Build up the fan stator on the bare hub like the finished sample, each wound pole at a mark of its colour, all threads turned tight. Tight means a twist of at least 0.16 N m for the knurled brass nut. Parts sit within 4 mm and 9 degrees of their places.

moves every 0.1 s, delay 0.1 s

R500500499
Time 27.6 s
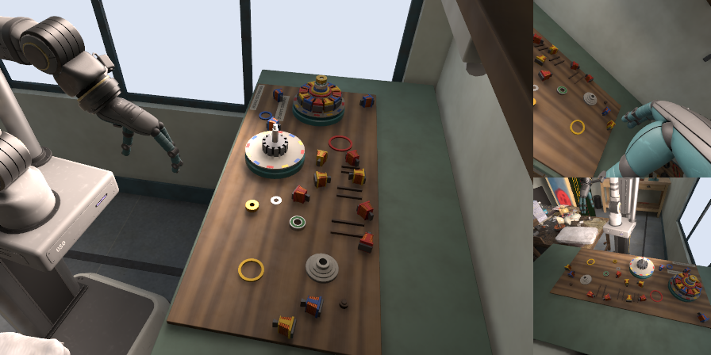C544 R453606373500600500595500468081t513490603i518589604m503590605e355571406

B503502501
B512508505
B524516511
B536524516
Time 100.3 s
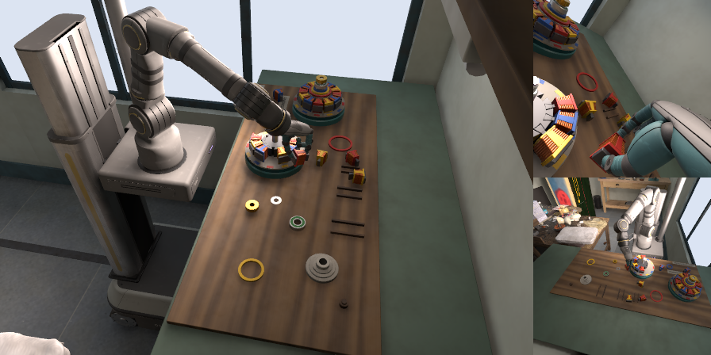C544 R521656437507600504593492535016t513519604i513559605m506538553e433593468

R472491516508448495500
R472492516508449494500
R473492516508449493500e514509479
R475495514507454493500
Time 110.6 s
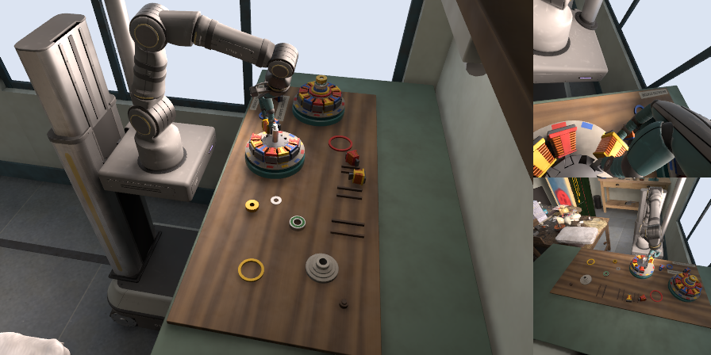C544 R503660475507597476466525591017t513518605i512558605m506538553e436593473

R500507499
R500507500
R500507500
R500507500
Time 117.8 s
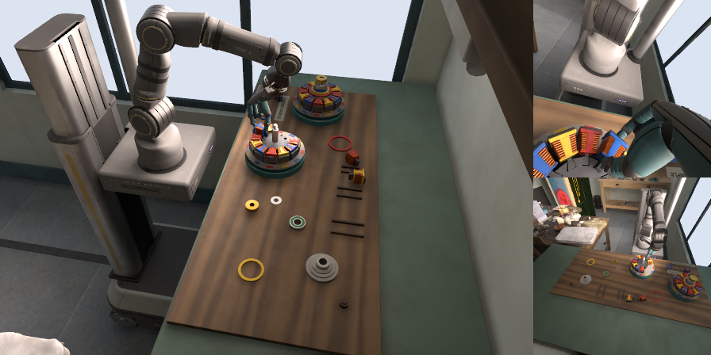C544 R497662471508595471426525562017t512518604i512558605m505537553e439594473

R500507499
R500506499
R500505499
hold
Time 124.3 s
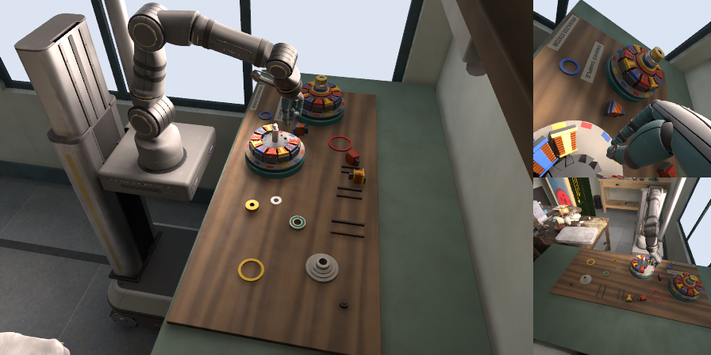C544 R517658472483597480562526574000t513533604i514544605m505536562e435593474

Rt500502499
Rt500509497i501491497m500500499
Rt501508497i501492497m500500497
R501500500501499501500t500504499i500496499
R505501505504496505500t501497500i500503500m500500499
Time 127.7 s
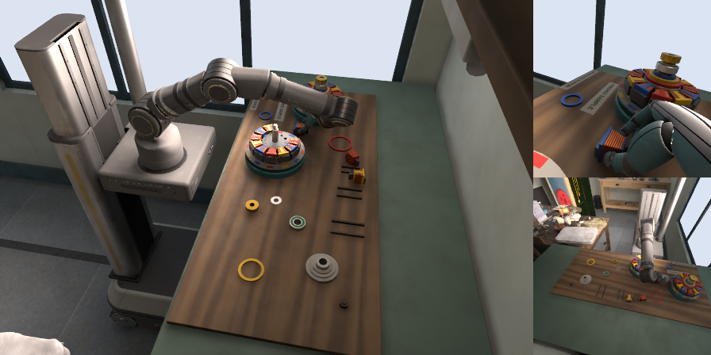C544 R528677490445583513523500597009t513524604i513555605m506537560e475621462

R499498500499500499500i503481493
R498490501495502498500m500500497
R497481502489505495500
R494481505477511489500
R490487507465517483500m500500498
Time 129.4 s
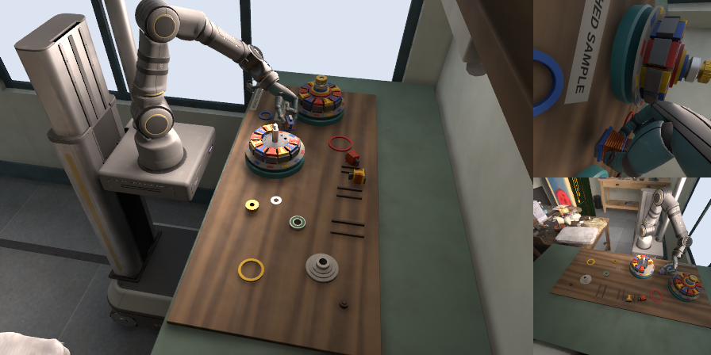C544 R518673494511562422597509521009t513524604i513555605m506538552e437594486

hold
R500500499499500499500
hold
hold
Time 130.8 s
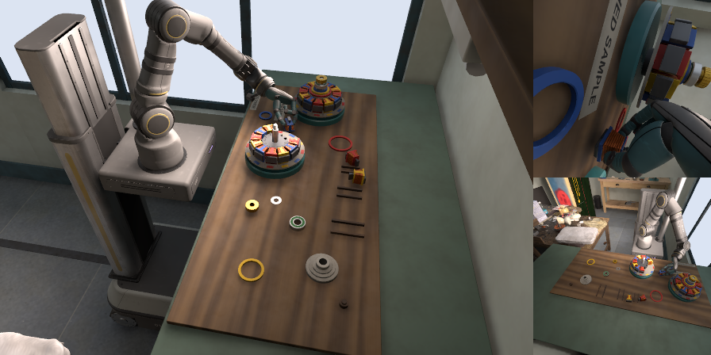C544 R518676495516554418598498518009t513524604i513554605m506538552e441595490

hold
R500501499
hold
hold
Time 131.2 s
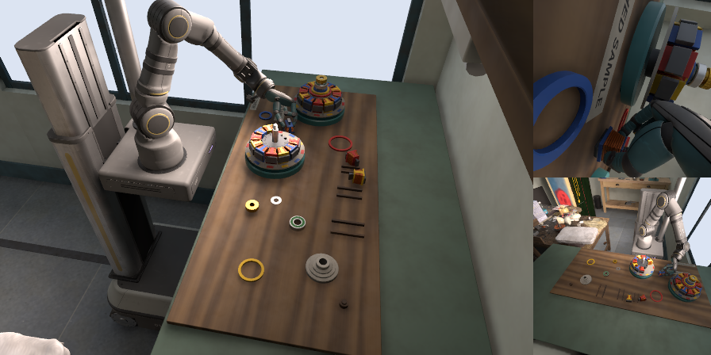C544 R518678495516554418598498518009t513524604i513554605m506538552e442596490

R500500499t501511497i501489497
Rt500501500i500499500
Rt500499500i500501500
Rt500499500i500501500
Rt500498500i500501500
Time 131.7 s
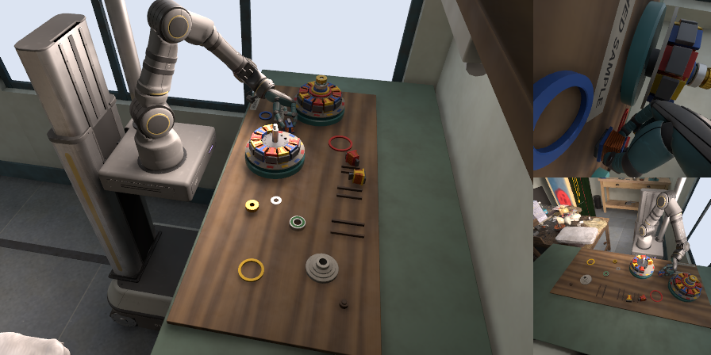C544 R518678495516554418598498518011t513523604i513556605m506538552e442596490

Rt500498500i500502500
Rt500493500i500506500m500499503
Rt500494500m500499506
Rm500499507
Ri500501500
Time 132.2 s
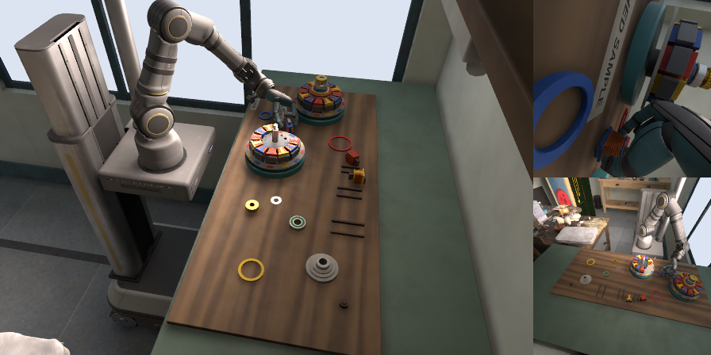C544 R518678495516554418598498518019t513517604i513562605m506537555e442596490

R500494499501500500500m500500504
R501481499503500500500
R501473497510500502500
R501472494523500506500m500500501
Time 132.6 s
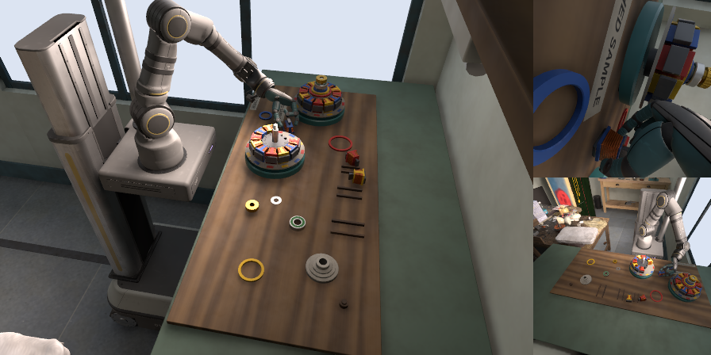C544 R518676495516555418598498518021t513516604i513563605m506536561e441595490

R501478492536499509500
R501485491546499510500
R502491492545499509500
R503497494537499506500
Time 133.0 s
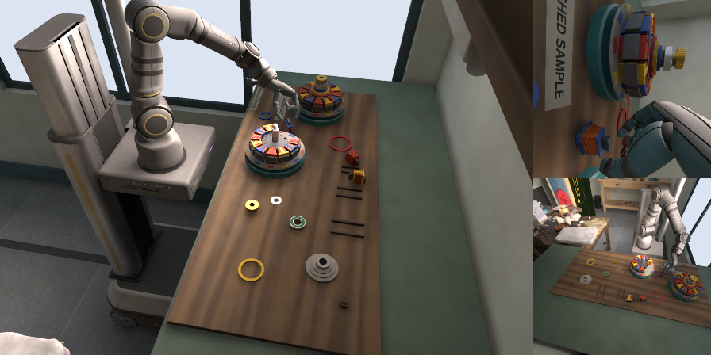C544 R518670494511578439598501518021t513516604i513563605m506536562e429592481

R503501496525499504500
hold
R501502498506500501500
hold
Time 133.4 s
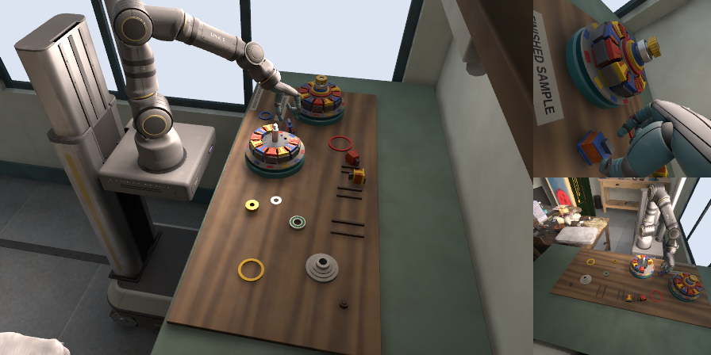C544 R518670493506595468598500520021t513516604i513563605m506536562e423591478

hold
hold
R500508500500501500500
R500515500
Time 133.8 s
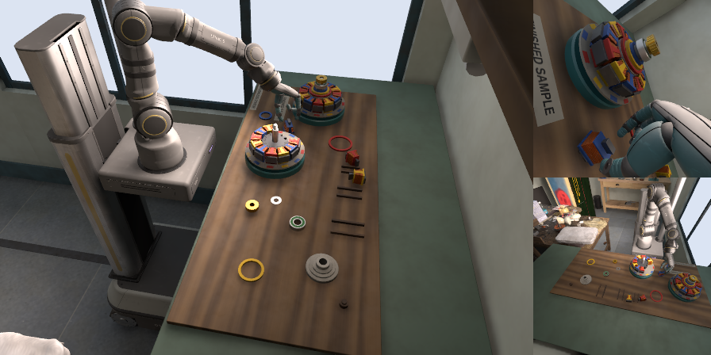C544 R518670493506595470598500519021t513516604i513563605m506536562e423591477

R500522500
R500522499t500503500i500497500
R500516499t500505500i500495500
Ri500495500
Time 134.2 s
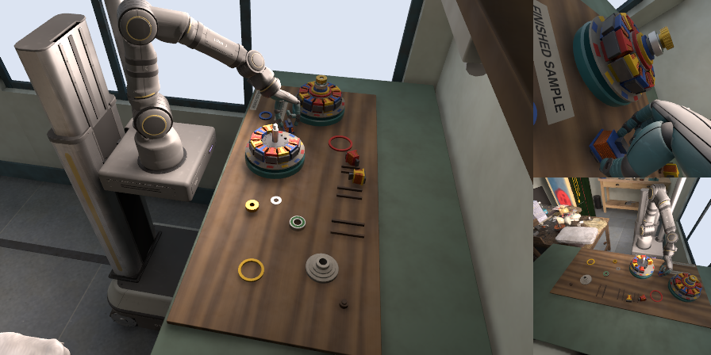C544 R518676493506595470598500519019t513517604i513561605m506536562e426591479

Rt500504500i500495500
Rt500504500i500495500
Rt500504500i500495500
Rt500504500i500500499
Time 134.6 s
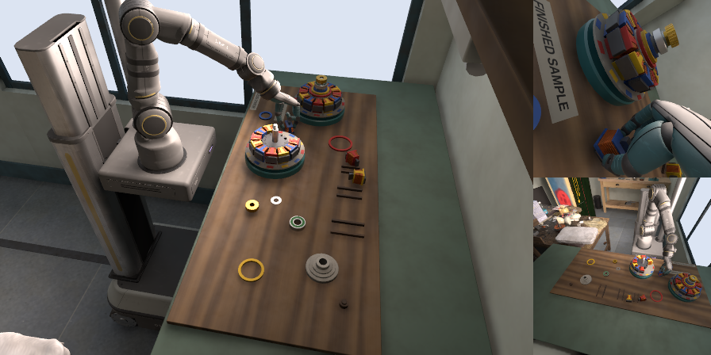C544 R518677493506595470598500518012t513522604i513557606m506536562e427591479

Rt500502500i500495499
Rt501510497i502487496m500500499
Rt501517495i503480494m500500497
Rt502519493i504479492
Rt502519493i504479492m500500497
R500498500m500500497
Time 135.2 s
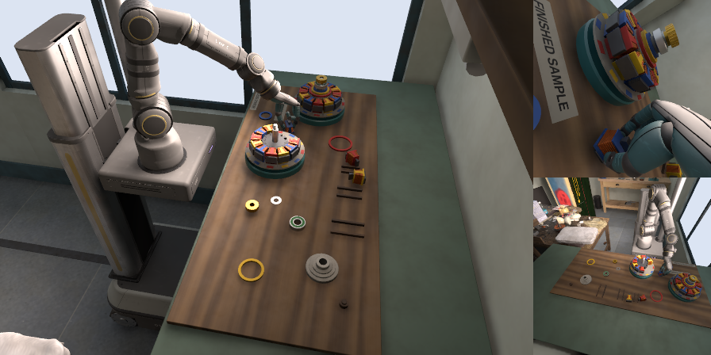C544 R518678493506595470598500518009t513524604i514555605m506536559e427591479

R500489501500501500500
R499480505500502500500i500479492m500500497
R496477520500509500500t502516495i499482493
R491481539501517500500t503510498i499488497m500500498
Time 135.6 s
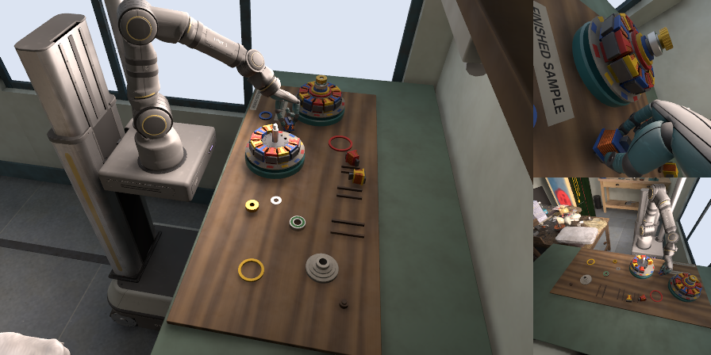C544 R518674494506595470599500517009t512524604i514554605m506536556e426591479

R487490558501524500500t503509498i501490497m500500498
R485497568501529500500t502512497i501488497m500501498
R484502569500529500500t501515496i501486496
R485504564499527500500t501517495i502484495
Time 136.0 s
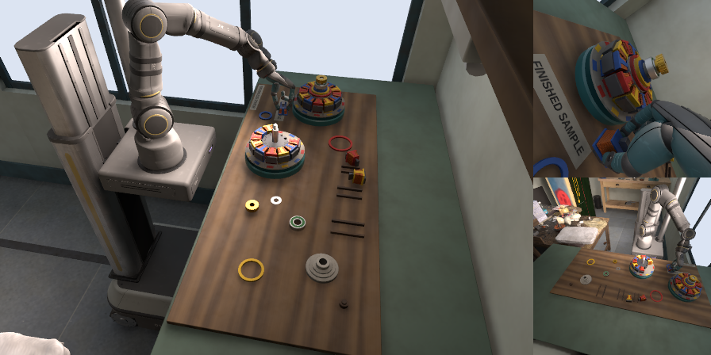C544 R514671511498595470600500492010t514523604i513554605m506537553e429592482

R488506549499521500500t501518494i503482493
R491507533499515500500t501520493i504480492
R495506517
hold
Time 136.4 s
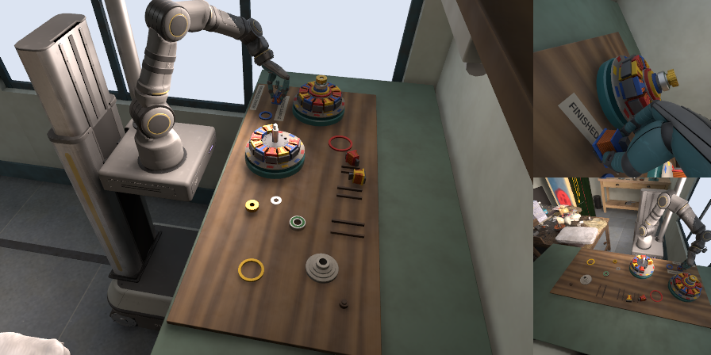C544 R510673527491595470595500469010t514523604i514554605m506537553e440596492

R500501501501501500500
R500500499
hold
hold
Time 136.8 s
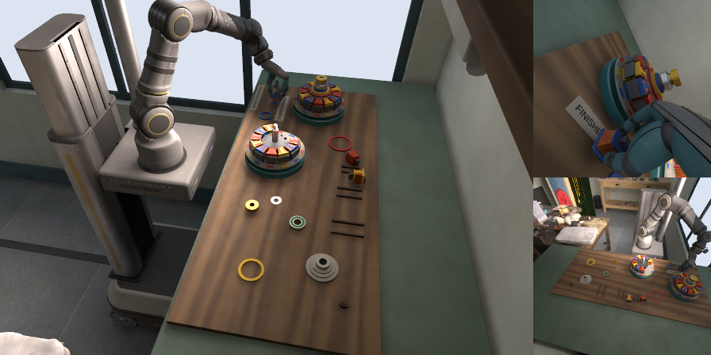C544 R510674528490595471595500468009t513524604i516554606m506537553e442597493

R500500498500502499500
R501500498500504496500
R501502497500506495500t504520493
R501504498
R500505498
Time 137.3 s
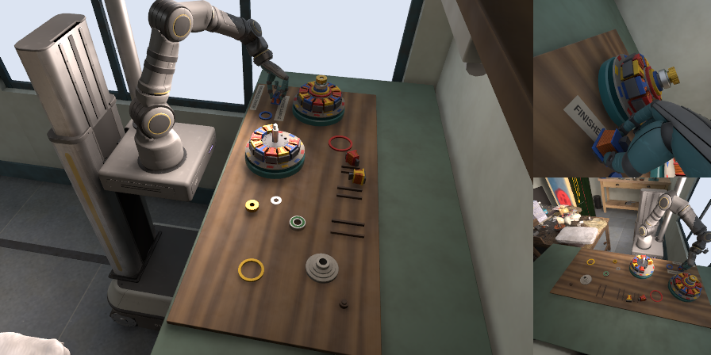C544 R510674528492595471593497465009t513524604i516554606m506537553e442597493

R500506499
R500506499
R500506499
R500505499
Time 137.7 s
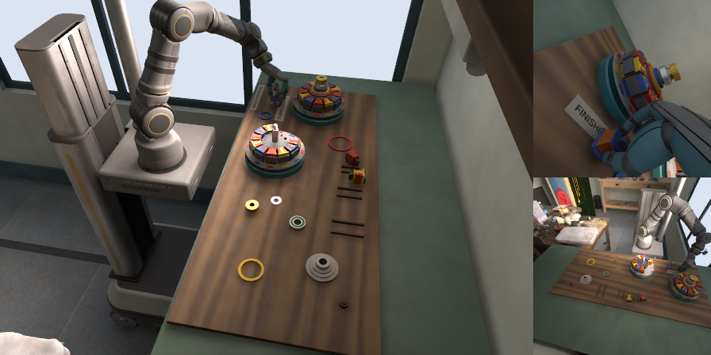C544 R510676528493596471593496462009t514523604i516554606m506537553e442597494

hold
hold
hold
Rt503515495i500484494
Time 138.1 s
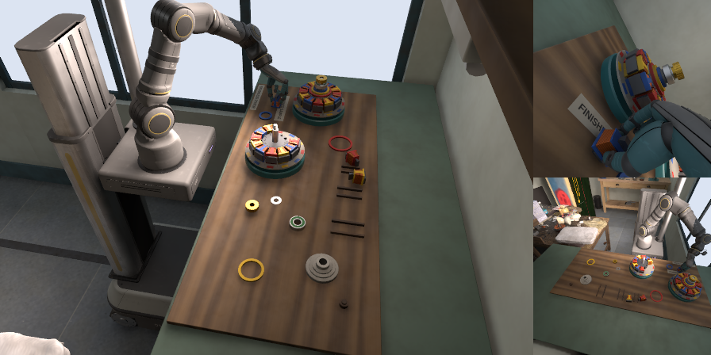C544 R510677528493596471593496462009t514524604i516554606m506537553e443597494

Rt501505499i500495499
Rt500499500i501500500
Ri501501500
Rt500498500i501501500
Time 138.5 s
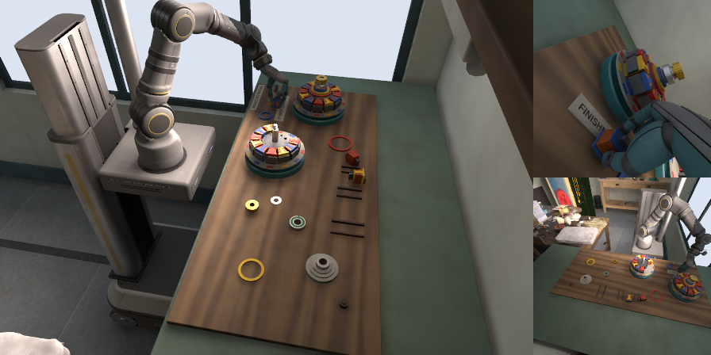C544 R510677528493596471593496462011t514523604i515555606m506537553e443597494

Rt500498500i500502500
Rt500494500i500505500m500500501
Rt499494500i498506499m500499505
Rt499496500m500498506
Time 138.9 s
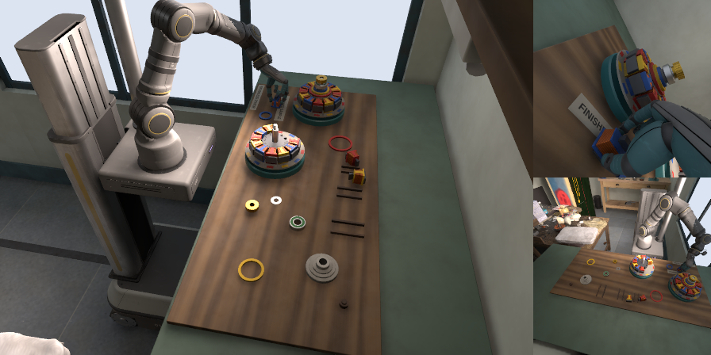C544 R510677528493596471593496462015t514520604i516558606m506537553e443597494

Rt499498500i498502500m500499506
R501498499i498501500m499500505
R501486500
R501473504503500499500
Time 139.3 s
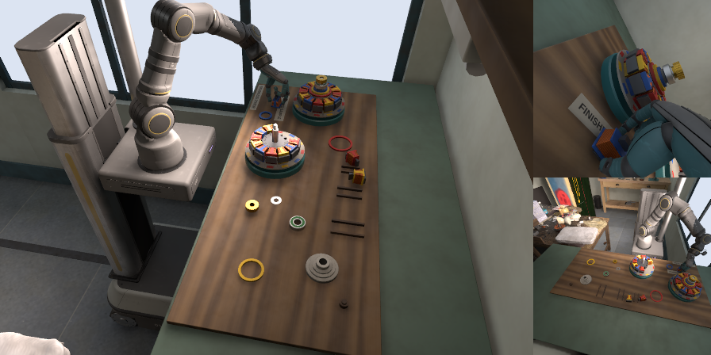C544 R510677528493596471593496462021t513516604i514563606m506536560e443597494

R503465518514499496500
R506467535527498492500
R508476551539497488500
R510485560545496486500
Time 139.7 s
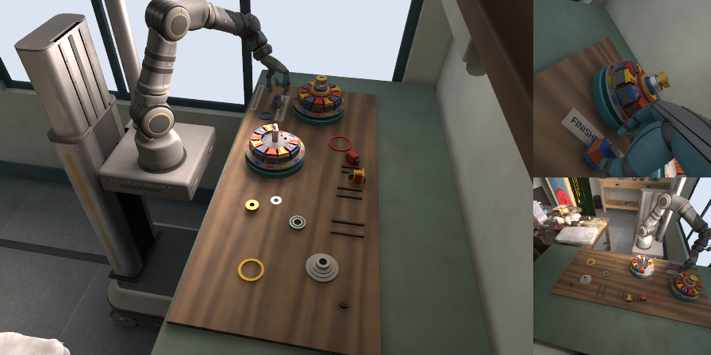C544 R510669533496598482593497463021t513516604i513563605m505536562e439595492

R510492562547496485500
R510496560545496485500
R508498549538497488500
R505499537528497491500
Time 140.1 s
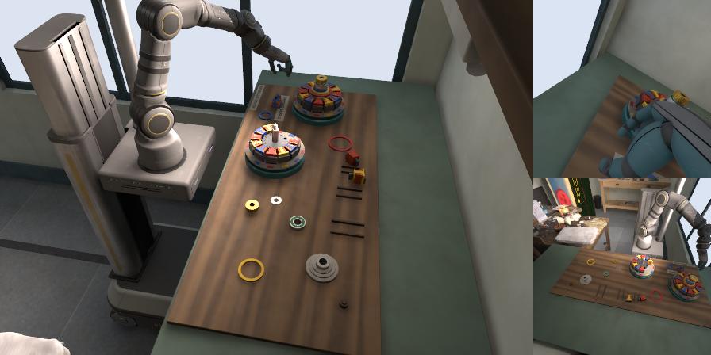C544 R514665553512595530594499466021t513516604i513563605m505536562e436594490

R502500521517498495500
hold
R501500502
hold
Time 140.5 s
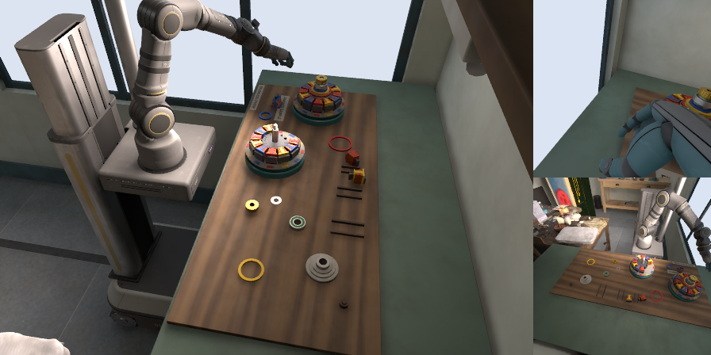C544 R516664564518583552595500468021t513516604i513563605m505536562e436594490

hold
B500499500
B500491500
B500477500
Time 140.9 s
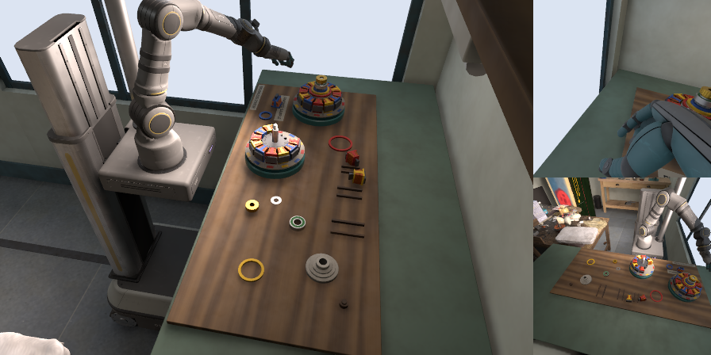C544 R516664564518583553595500468021t513516604i513563605m505536562e436594490

B500460500
B500447500
B500440500
B500437500
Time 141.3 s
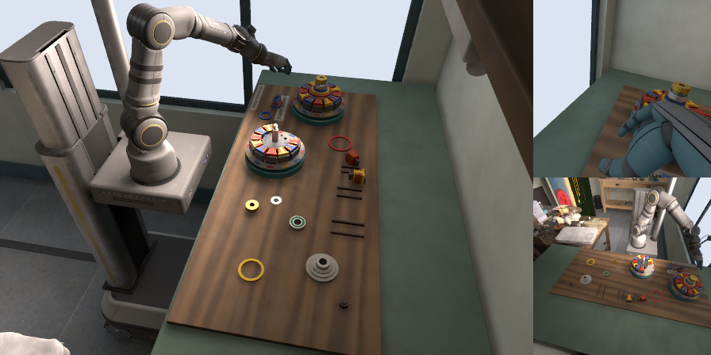C544 R513663546518582554595500468021t513516604i513563605m505536562e434594478

B500444500
B500458500
B500475500
hold
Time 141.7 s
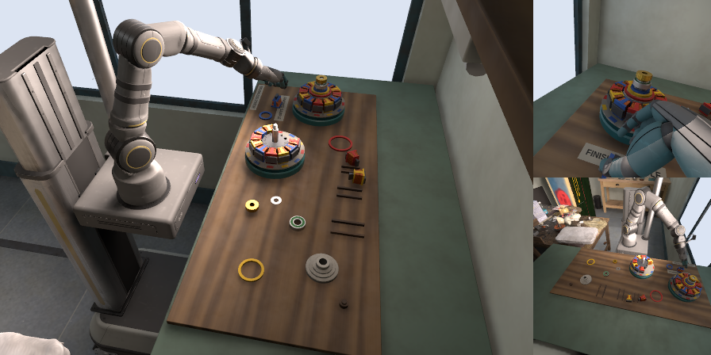C544 R509665529518583553595500468021t513516604i513563605m505536562e431595457

hold
hold
hold
hold
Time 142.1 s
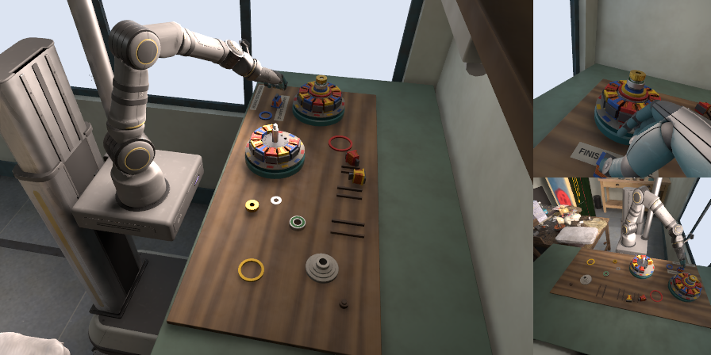C544 R509664527518583553595500468021t513516604i513563605m505536562e429594453

hold
hold
R501510499
R501520499500501500500
R501528500
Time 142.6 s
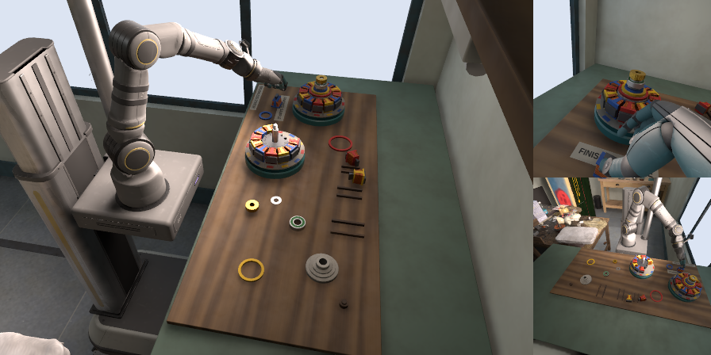C544 R509665527518583553595500468021t513516604i513563605m505536562e430594454

R501530500
R501528499500501500500
R501524499t500503500i500497500
R500515499t500505500i500495500
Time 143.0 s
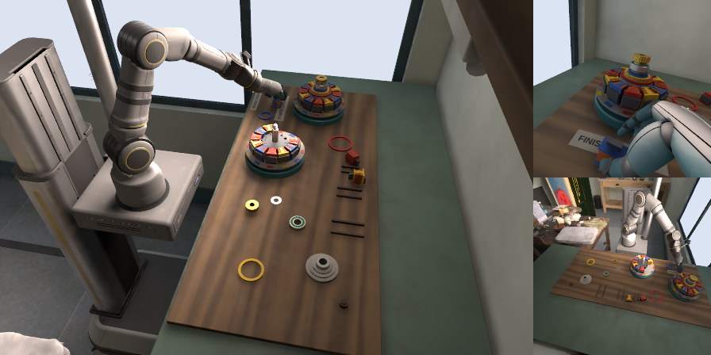C544 R509675527519583553594500467021t513516604i513563605m505536562e433596457

Ri500495500
R500502499t500504500i500495500
Rt499504500i500495500
Rt499504500i500495500
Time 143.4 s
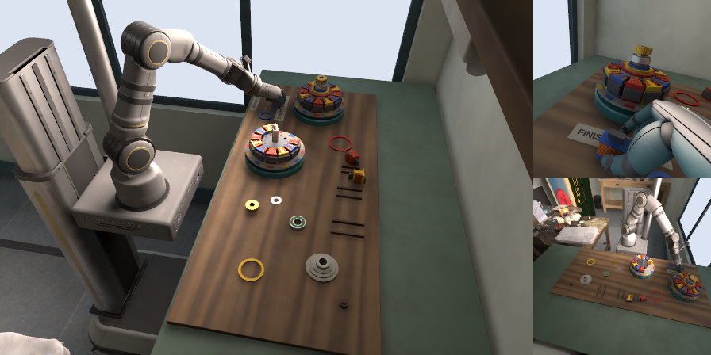C544 R509678527519583552594500466013t513521604i513558605m505536562e434597458

Rt500502500i500497500
Rt501506498i501493498
Rt501514496i502485495m500500498
Rt502520493i503480492m501500497
hold
Rt502520493i503481493m500500497
R500498499
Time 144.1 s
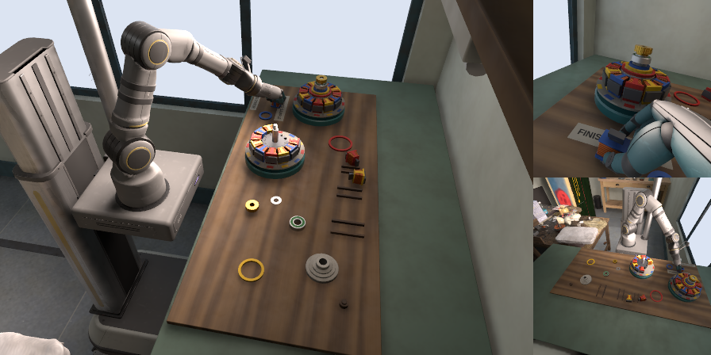C544 R509678527519583552594500466009t513523604i513554605m506536559e434597458

R501489499497500499500m500500497
R501481500491498499500
R500480502478495497500
R500486504464492497500t501519494m500500498
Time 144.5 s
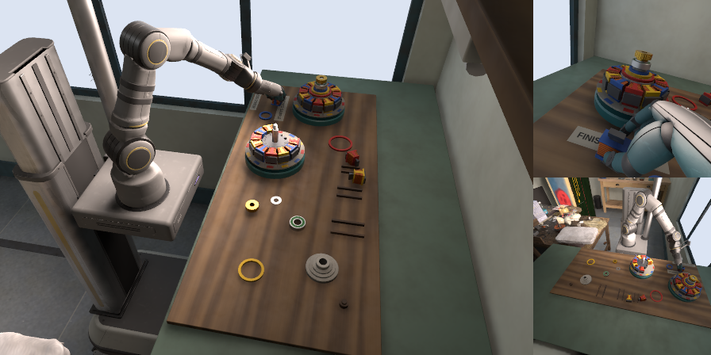C544 R510675527519585548594497467009t513524604i513554605m506536556e434597458

R499493506454490497500
R499497506449488498500
R499498506448488500500m500501499
R499500506448487502500
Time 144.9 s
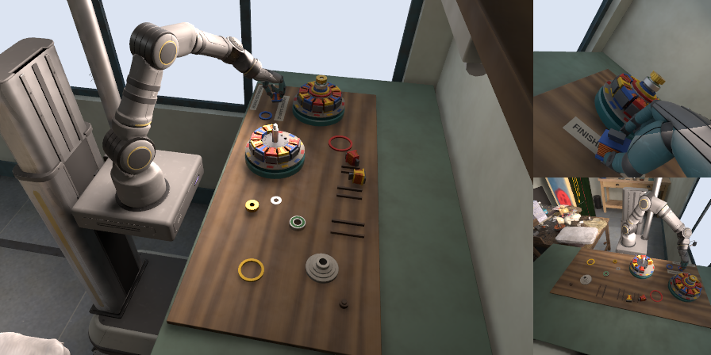C544 R510673528520598506597482483009t513523604i513554605m506536554e437600463

R500500506448488504500
R500502505448488506500
R501502504448490508500
R500504504449491509500
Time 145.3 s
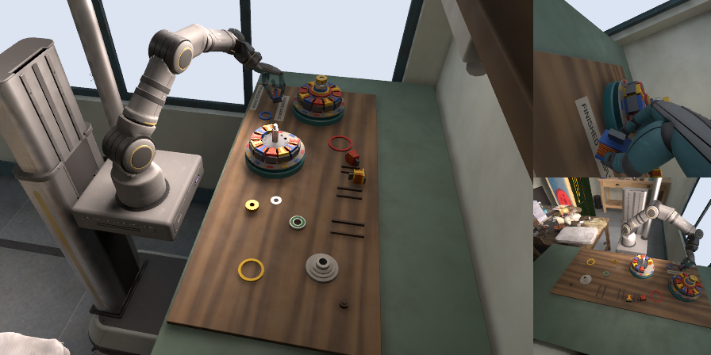C544 R509673528518587454598483507010t513523604i513554605m506537554e443609476

R500506503458493508500
R499507502468495507500
R500505500481497504500
hold
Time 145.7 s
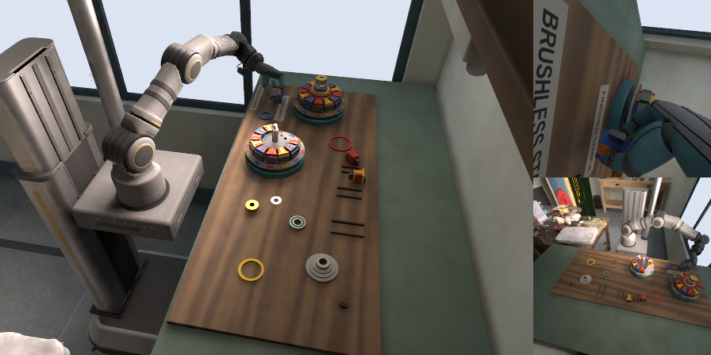C544 R509674529516560422598498519010t513523604i513554605m506537554e445624488

hold
hold
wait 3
R501500499500502500500
R502502498499503499500
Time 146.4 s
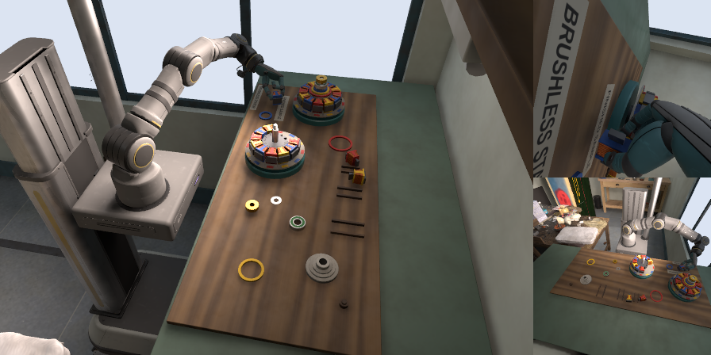C544 R509674529516556419598500520010t513523604i513554605m506537554e445627490

R502504498
R501505498t503519493m500501499
R501506499
R500506499
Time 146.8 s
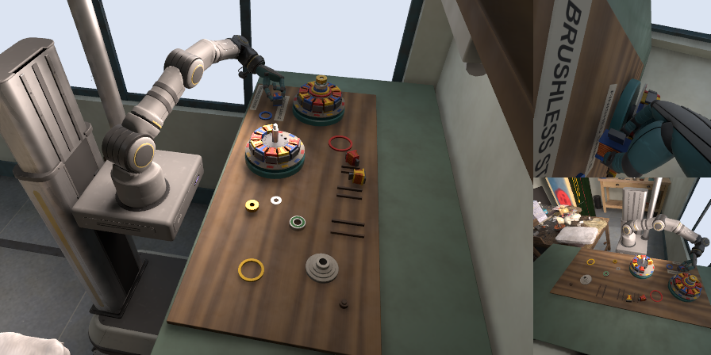C544 R510675528515555418599499517010t513524604i513554605m506538553e446629491

R501507499
R500506499
hold
R500502499
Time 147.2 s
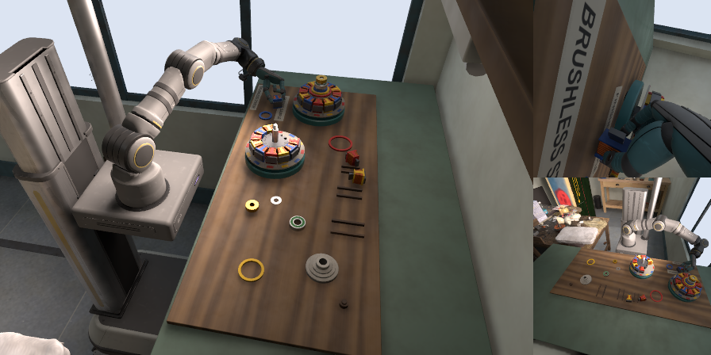C544 R510678528515555418599499517010t514524604i513554605m506538553e446630491

hold
hold
hold
Rt501514496i502485495
